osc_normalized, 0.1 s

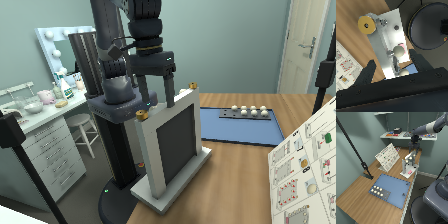R 511 -134 290, 0 0 -100, -100 -9 0, 79. Base. Camera 843 -413 454, -66 62 -43, 72 68 -12

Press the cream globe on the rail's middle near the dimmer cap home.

[-0.001, 0.000, -0.048, 0.000, 0.000, 0.000, -0.44, 0.000, 0.000, 0.000]
